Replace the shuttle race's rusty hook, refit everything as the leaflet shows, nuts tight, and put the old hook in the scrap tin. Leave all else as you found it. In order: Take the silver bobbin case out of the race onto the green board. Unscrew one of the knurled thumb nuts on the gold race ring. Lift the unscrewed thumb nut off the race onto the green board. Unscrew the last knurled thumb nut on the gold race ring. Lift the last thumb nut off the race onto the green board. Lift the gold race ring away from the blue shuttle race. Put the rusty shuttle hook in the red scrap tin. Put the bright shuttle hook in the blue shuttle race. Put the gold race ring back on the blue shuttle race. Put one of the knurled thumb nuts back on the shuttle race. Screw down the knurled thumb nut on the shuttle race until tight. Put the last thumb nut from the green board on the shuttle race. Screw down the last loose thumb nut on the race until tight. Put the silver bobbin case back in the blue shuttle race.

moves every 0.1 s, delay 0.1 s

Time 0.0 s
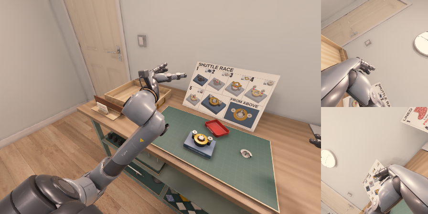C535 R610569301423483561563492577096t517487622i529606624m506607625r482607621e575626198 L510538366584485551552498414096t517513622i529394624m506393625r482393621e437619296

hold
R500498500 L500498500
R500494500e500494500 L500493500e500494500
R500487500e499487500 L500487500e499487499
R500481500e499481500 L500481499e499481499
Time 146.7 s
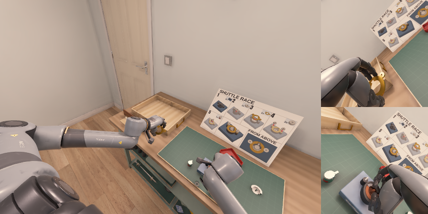C535 R565646331500600500554500584004t518533607i525561609m506544575r487540567e582621226 L497628376512594533436533431051t517488624i527420625m506420625r486457557e397567306

Rt500502501i500497500
Rt500505501i500495500
Ri500495500
Rt500503500i500495500
Rt500502500i500500499
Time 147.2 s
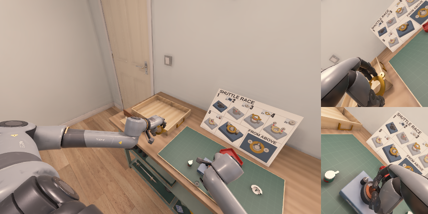C535 R565646331500600500553500584000t518537607i525557609m506544575r487540567e582621226 L497628376512594533436533431051t517488624i527420625m506420625r486457557e397567305

Rt500502500i500500499
R500501500t500498500i500499499
Rt500500499i500496499m500500499r500500499
Rt500502499i499494498m500500497r500500497
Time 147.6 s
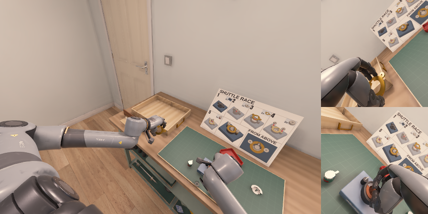C535 R565646331500600500554500584000t518537607i525556609m506544575r487540567e582621226 L497628376512594533436533431051t517488624i527420625m506420625r486457557e397566305

R500500500
R500496500m500500497r500500497
R500493500t501504499m500500497r500500497
R500490500m500500497r500500497
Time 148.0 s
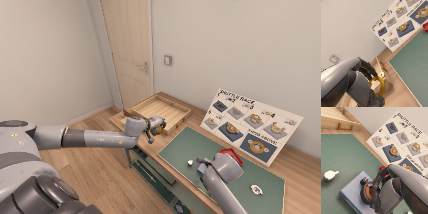C535 R565645331500600500553500585000t517538607i525554608m506544571r487540563e582621226 L497628376512594533436533431051t517488624i527420625m506420625r486457557e397566305

R500489500m500500497r500500497
R500487500
R500486500i500496498m500500497r500500497
R500490500
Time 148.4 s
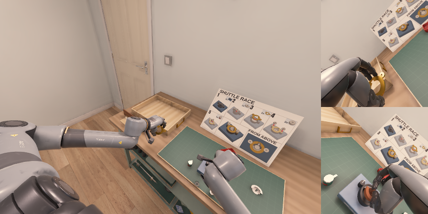C535 R565640331500600500554500584000t517538607i525554609m506544568r487540560e582620228 L497628376512594533436533431051t517488624i527420625m506420625r486457557e397566305

hold
Rm500500497r500501498
hold
R500499500
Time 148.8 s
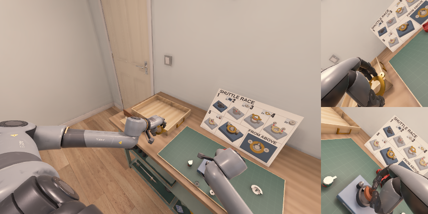C535 R565639331500600500553500585000t517538607i525554609m506544564r487541557e582620228 L497628376512594533436533431051t517488624i527420625m506420625r486457557e397566305

R500491499504499499500m500501499r500502499
R501483499509498497500
R509481503513496496500
R519483510514495496500
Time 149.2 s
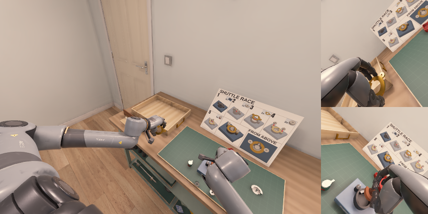C535 R567633331504599512551488585000t517538607i525554609m506545563r486543556e584620225 L497628376512594533436533431051t517488624i527420625m506420625r486457557e397566305

R530487516514494496500
R537492521512494496500e520490490
R541497523508494496500e520488496
R542500524505495497500e518487503
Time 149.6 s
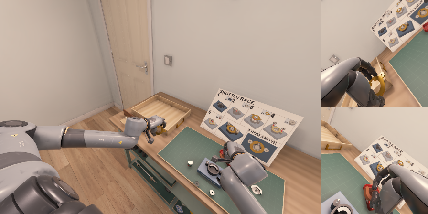C535 R581629341508596528542471586000t517538607i525554609m506545563r486543556e592616222 L497628376512594533436533431051t517488624i527420625m506420625r486457557e397567305

R541505524500495498500
R538509522497495498500
R529516517495495499500
R519521511495495500500
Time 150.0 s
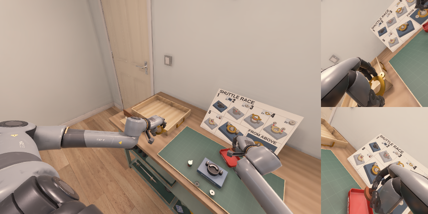C535 R597634350508597525533474591000t517538607i525554609m506545563r486543556e598611227 L497628376512594533436532431051t517488624i527420625m506420625r486457557e397567305

R509521505496497500500
R503517501497498500500
R500510499
Rt501502499i500498499m500500502r500499502
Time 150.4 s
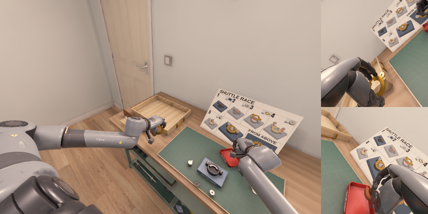C535 R598640351507597522530477592000t517538607i525554609m506545563r486543556e598610228 L497628376512594533436533431051t517488624i527420625m506420625r486457557e397567305

Rm500499503r500499503
R500500500m500499504r500499503
R500501500r500499503
R498507501
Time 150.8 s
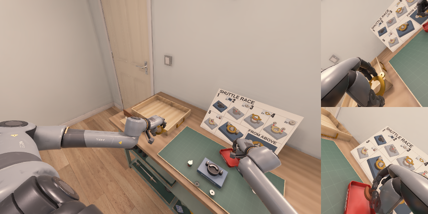C535 R598641351507597522531477592000t517538607i525554609m506544567r487542560e598610228 L497628376512594533436533431051t517488624i527420625m506420625r486457557e397567305

R497514502500499500500
R497519502
R498520502
R498516501
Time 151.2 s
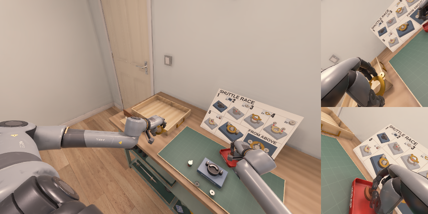C535 R597649352507597521530477593000t517538607i525554609m506544567r487541561e595612229 L497628376512594533436532431051t517488624i527420625m506420625r486457557e397567305

R499511500
R500506500
hold
hold
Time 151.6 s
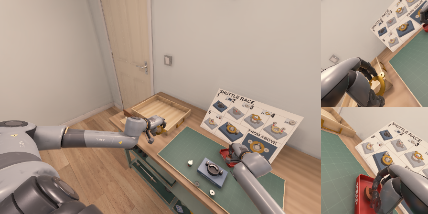C535 R597651353507597522530477593000t517538607i525554609m506544567r487541561e594613229 L497628376512594533436533431051t517488624i527420625m506420625r486457557e397567305

R500500500500499499500t501501499i500498499m500500501
R500500500500498499500t500501500i500499500
Rt500499500i500501500m500500499
R500499499t500499500i500502500m500500499
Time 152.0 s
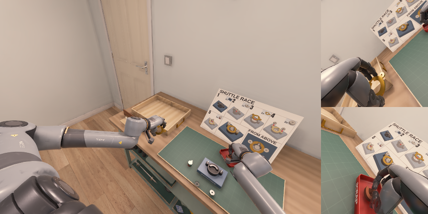C535 R597651353508597522528477593000t517537607i525555609m506544568r487541561e595612229 L497628376512594533436533431051t517488624i527420625m506420625r486457557e397567305

R500495499t500498500i500502500
R500491500t500497500i500503500
R500486501t500496500i500505500m500500501r500500501
R501483500500499500500m500500504r500499503
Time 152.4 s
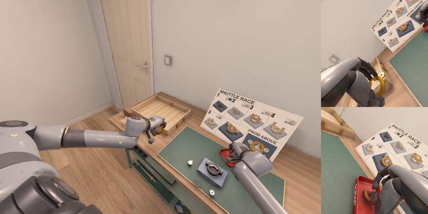C535 R597648353507597522528477593000t517534607i525558609m506544567r487541561e596612229 L497628376512594533436533431051t517488624i527420625m506420625r486457557e397567305

R501482499500492498500m500500506r500499504e515488498
R500482499500485496500m500500505r500499504
R500482499500482495500t500499501m500500504r500500503
R501482499500482495500
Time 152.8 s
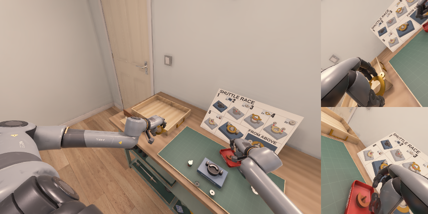C535 R597639352509597524506476597004t517532607i525561609m506544574r487540566e603605228 L497628376512594533436533431051t517488624i527420625m506420625r486457557e397567305

R501483497500482495500
R501486495500482495500
R502488492500482494500
R502489490500482494500
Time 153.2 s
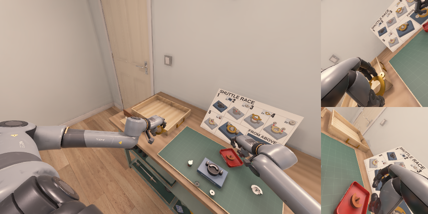C535 R597633350511596527477476594004t517532608i525561609m506544575r487540566e611596226 L497628376512594533436533431051t517488624i527420625m506420625r486457557e397567305

R503491488499482495500
R503492487499482495500
R503494485499482494500
R504496484499482494500
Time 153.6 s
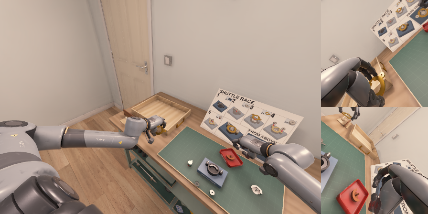C535 R598630345512595529454480586004t517532608i525561609m506544575r487540566e618586222 L497628376512594533436533431051t517488624i527420625m506420625r486457557e397567305

R504496483499482494500
R504497482499482494500
R503498482498482494500
R503498482497482494500
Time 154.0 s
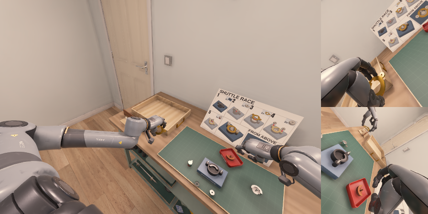C535 R600629337513594531428487568004t517532608i525561609m506544575r487540566e621578218 L497628376512594533436533431051t517488624i527420625m506420625r486457557e397567305

R504498482496482495500
R504499482496482495500
R504500483495482495500
R504501483494482495500
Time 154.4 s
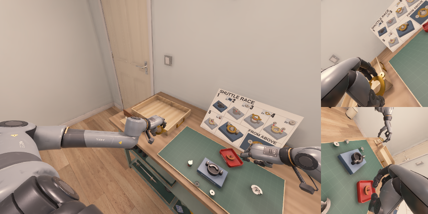C535 R601629330513595530413496550004t517532608i525561609m506544575r487540566e622574217 L497628376512594533436533431051t517488624i527420625m506420625r486457557e397567305

R504500483494482496500
R504501483494482497500
R503502484493482497500
R503503484493482497500
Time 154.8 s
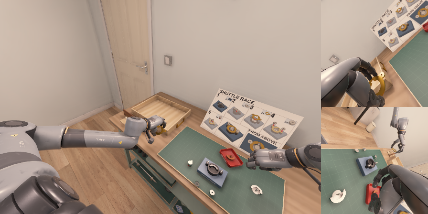C535 R603629323510596526403504524004t517532608i525561609m506544575r487540566e623573219 L497628376512594533436533431051t517488624i527420625m506420625r486457557e397567305

R503503484493482498500
R504504485492482498500
R503505486492482498500
R502506488493482499500
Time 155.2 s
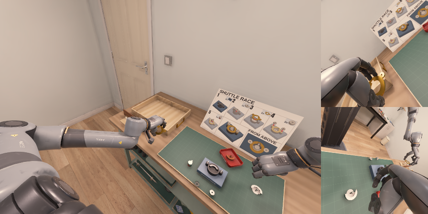C535 R604631315507598517401509493004t517532608i525561609m506544575r487540566e622573223 L497628376512594533436533431051t517488624i527420625m506420625r486457557e397567305

R502507490493482499500
R502509491493482499500
R502511493494482500500
R502513495494482501500
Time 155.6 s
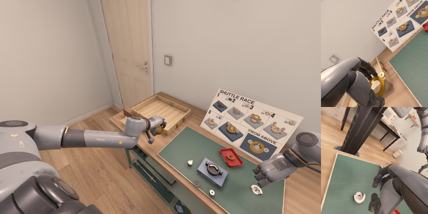C535 R605635312504599511405508469004t517532608i525561609m506544575r487540566e620574230 L497628376512594533436533431051t517488624i527420625m506420625r486457557e397567305

R501515498493482500500e491502524
R501516500494482500500
R500516500494482501500
R500515500495484501500
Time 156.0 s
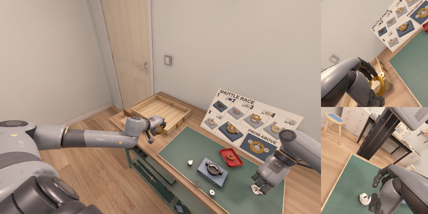C535 R605641311501600503417502444004t517532608i525561609m506544575r487540566e615576241 L497628376512594533436532431051t517488624i527420625m506420625r486457557e397566305

R500509500497490501500
R500503500
hold
hold
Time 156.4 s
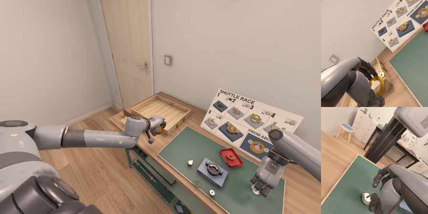C535 R605644311500600500422500437004t517532608i525561609m506544575r487540566e613577244 L497628376512594533436533431051t517488624i527420625m506420625r486457557e397566305

R499506501500493499500
R498512502500486499500
R497515502500484500500
R497515502500486500500
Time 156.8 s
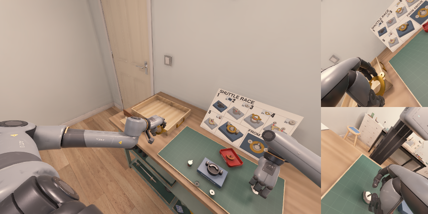C535 R604649312500600500435500424004t517532608i525561609m506544575r487540566e610579248 L497628376512594533436532431051t517488624i527420625m506420625r486457557e397566305

R499514501500491500500
R500512500
R500507499
hold
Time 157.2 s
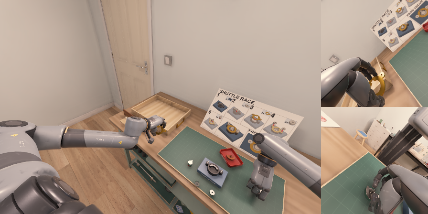C535 R604653312500600500440500420004t517532607i525561609m506544575r487540566e608581250 L497628376512594533436533431051t517488624i527420625m506420625r486457557e397566305

R500502499
R500502499500500500500t501503500i500497500
Rt500505500i499495500
Ri499495500
R500501499500500500500i500495500
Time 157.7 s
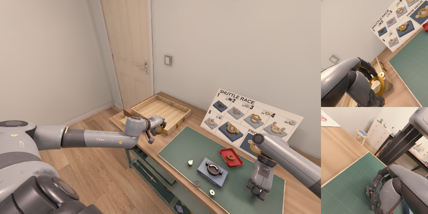C535 R604653312500600500440500420000t517536607i525556609m506544575r487540566e608581250 L497628376512594533436533431051t517488624i527420625m506420625r486457557e397566305

Rt500502501i499495500
Rt500502501i500499500
Rt501499500i500499499
Rt501502498i500497497m500500498r500500498
Ri500495497m500500497r500500497
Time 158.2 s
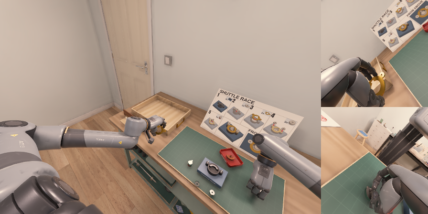C535 R604653312500600500440500420000t517537607i525554609m506544574r487540565e608581250 L497628376512594533436533431051t517488624i527420625m506420625r486457557e397566305

Rt501504498
Rm500500497r500500497
Rm500500497r500500497
Rm500500497
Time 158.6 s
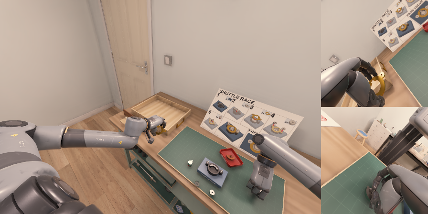C535 R604653312500600500440500420000t517537607i525553609m506544570r487540562e608581250 L497628376512594533436533431051t517488624i527420625m506420625r486457557e397566305

Rm500500497r500500497
R500496500
R500492500m500500497r500501497
R500490500
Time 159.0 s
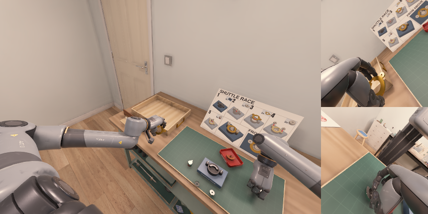C535 R604652312501600500440501420000t517537607i524553609m506544567r487541559e608580249 L497628376512594533436532431051t517488624i527420625m506420625r486457557e397566305

R500490500m500500497r500501498
R500488500e504492500
R499486500e505488500
R500490500m500501499r500501499e503492500
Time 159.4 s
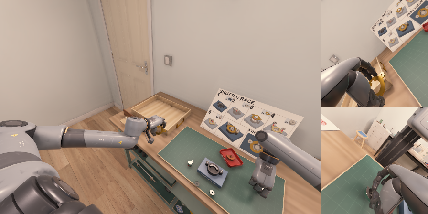C535 R604646312501600500440501420000t517537607i524553609m506544564r487542557e610577249 L497628376512594533436533431051t517488624i527420625m506420625r486457557e397566305

Re501497501
hold
hold
R500493500501508500500
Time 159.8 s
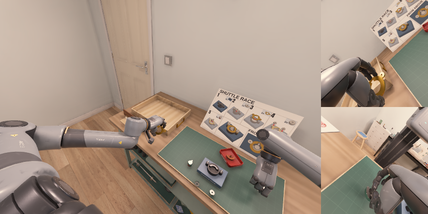C535 R604646312501600500440500420000t517537607i524553609m506545564r486543556e610576249 L497628376512594533436532431051t517488624i527420625m506420625r486457557e397566305

R499487500503516499500
R500485499504519499500
R500486498505519500500
R500486499505519500500
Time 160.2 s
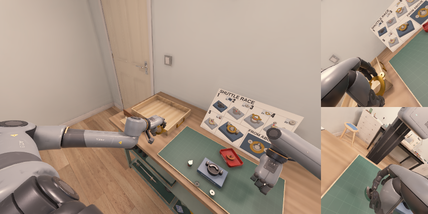C535 R604639312503600506420506441000t517537607i524553609m506545564r486543556e615574242 L497628376512594533436533431051t517488624i527420625m506420625r486457557e397566305

R498486500504519501500
R497487501504519501500
R496489501505518501500e509493479
R495490501505518501500
